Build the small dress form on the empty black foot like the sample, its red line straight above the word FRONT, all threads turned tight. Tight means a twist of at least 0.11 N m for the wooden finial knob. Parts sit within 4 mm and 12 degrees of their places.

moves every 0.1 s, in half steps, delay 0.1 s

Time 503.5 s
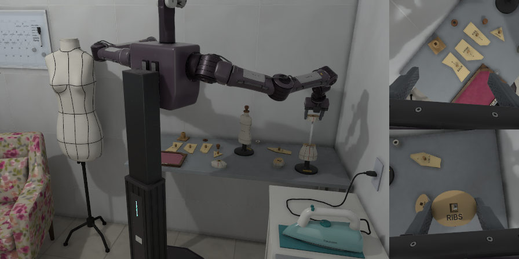C520 R655635649510588547598500479064e586576577 L466612732535592516539501408110e371553700

R498520500
R496518499
R496514497
R496508497
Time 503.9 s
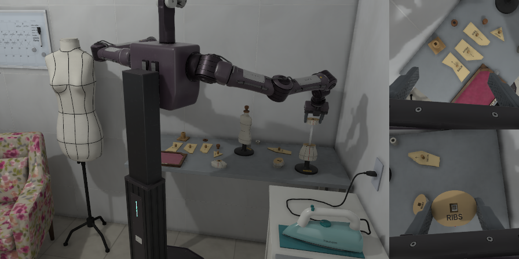C520 R655639649510587547598500479064e586577577 L466612733535592516539501408110e371553700

R496506497
R496508497
R496514497
R496530497498500500506
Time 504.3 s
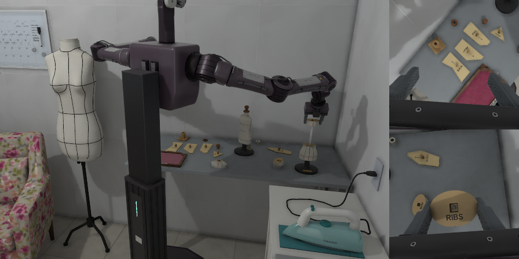C520 R655641649510587547598500479067e586578577 L465612732535592516539501408110e371553700

R498542502500500500506
R498552500500500500506
R496560497500500500506
R494564497500500500506
